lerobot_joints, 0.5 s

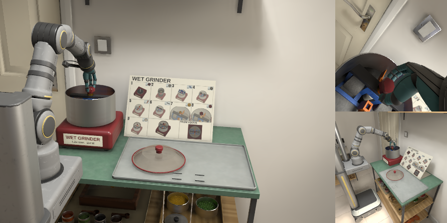R joints 10 22 10 93 -10 30 9, 589 -4 1046, -1 0 -100, 100 -6 -1, 42, tips 12 12 104, 20 66 105, 5 66 105. Torso joints 578. Base. Camera -795 -447 1506, 93 6 -37, 8 -100 4
{"j1.pos": 10.0, "j2.pos": 21.7, "j3.pos": 10.4, "j4.pos": 92.5, "j5.pos": -9.9, "j6.pos": 30.0, "j7.pos": 9.1, "grip.pos": 52, "thumb_x.pos": 12.5, "thumb_y.pos": 12.0, "thumb_z.pos": 104.2, "index_x.pos": 20.4, "index_y.pos": 66.3, "index_z.pos": 105.3, "middle_x.pos": 5.4, "middle_y.pos": 66.4, "middle_z.pos": 105.1, "t1.pos": 577.8, "forward.pos": 0.0, "left.pos": 0.0, "turn_left.pos": 0.0}

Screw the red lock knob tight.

{"j1.pos": -4.6, "j2.pos": 21.9, "j3.pos": -2.4, "j4.pos": 92.0, "j5.pos": -23.1, "j6.pos": 34.3, "j7.pos": 39.2, "grip.pos": 29, "thumb_x.pos": 13.5, "thumb_y.pos": 26.9, "thumb_z.pos": 102.3, "index_x.pos": 19.6, "index_y.pos": 56.1, "index_z.pos": 104.5, "middle_x.pos": 5.4, "middle_y.pos": 57.7, "middle_z.pos": 103.3, "t1.pos": 577.8, "forward.pos": 0.0, "left.pos": -0.1, "turn_left.pos": 0.0}
